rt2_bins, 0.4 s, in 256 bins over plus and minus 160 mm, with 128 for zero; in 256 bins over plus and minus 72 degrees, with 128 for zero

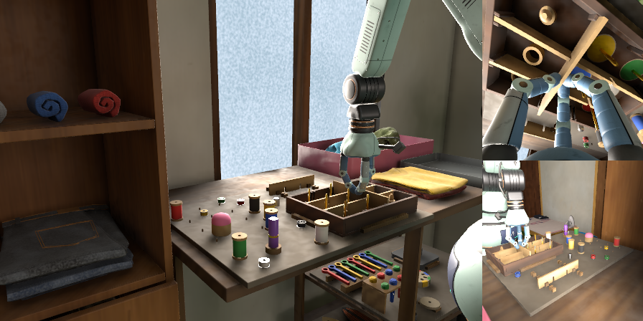R 317 -202 69, 1 -3 -100, 36 93 -3, 0, tips 0 -10 146, 6 5 145, -4 4 146. Base. Camera 1 731 366, 57 -79 -23, -81 -59 -2

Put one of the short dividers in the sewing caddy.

0 128 128 121 128 128 128 205 128 128 128 128 128 128 128 128 128 128 128 128
